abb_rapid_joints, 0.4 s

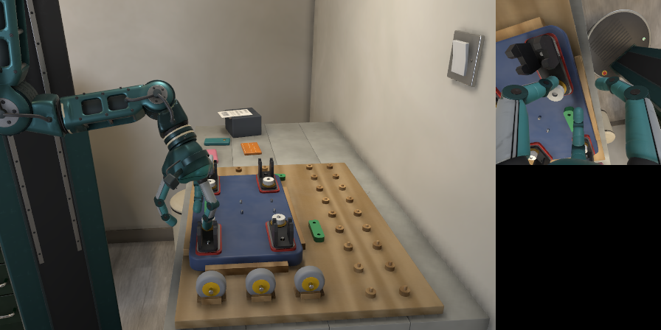R joints -68 -14 110 -33 -72 -122, 230 214 881, 0 0 -100, -97 -23 0, 63, tips 0 -43 153, 33 19 153, -33 19 153. Torso joints 827. Base. Camera 922 -137 1323, -75 53 -40, 59 81 -1
MoveAbsJ [-67.9,-14.4,109.8,-33.4,-72.5,-121.8], vmax, fine, tool0;
g_MoveTo 63.2;
Set_thumb [0.0,-43.5,153.2];
Set_index [33.3,19.2,152.5];
Set_middle [-32.7,18.9,152.8];
Set_torso [827.1];
Set_base [0.0,0.0,0.0];

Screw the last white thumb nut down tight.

MoveAbsJ [-74.6,-13.8,109.1,-35.3,-76.3,-116.2], vmax, fine, tool0;
g_MoveTo 57.5;
Set_thumb [0.0,-34.2,151.9];
Set_index [33.4,19.2,152.4];
Set_middle [-33.0,19.0,152.9];
